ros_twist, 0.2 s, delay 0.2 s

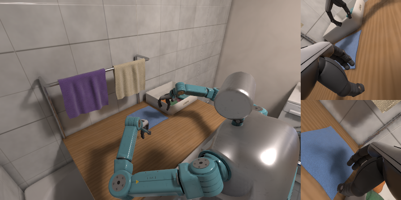R 649 -135 123, 5 1 -100, 99 16 5, 48, tips 15 15 124, 22 78 125, 4 79 125. L 560 134 91, 6 -11 -99, -54 84 -12, 48, tips 15 -15 124, 21 -78 125, 4 -79 125. Base. Camera 4 574 762, 64 -57 -51, -67 -74 -1

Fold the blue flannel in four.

right_twist: {linear: {x: 0.028, y: -0.013, z: -0.064}, angular: {x: -0.01, y: 0.05, z: -0.01}}
right_gripper: {position: 0.048}
right_thumb: {thumb_x: 0.000, thumb_y: 0.000, thumb_z: 0.000}
right_index: {index_x: 0.000, index_y: 0.000, index_z: 0.000}
right_middle: {middle_x: 0.000, middle_y: 0.000, middle_z: 0.000}
left_twist: {linear: {x: 0.108, y: -0.100, z: -0.032}, angular: {x: 0.06, y: 0.07, z: 0.57}}
left_gripper: {position: 0.048}
left_thumb: {thumb_x: 0.000, thumb_y: 0.000, thumb_z: 0.000}
left_index: {index_x: 0.000, index_y: 0.000, index_z: 0.000}
left_middle: {middle_x: 0.000, middle_y: 0.000, middle_z: 0.000}
cmd_vel: {linear: {x: 0.000, y: 0.000}, angular: {z: 0.00}}
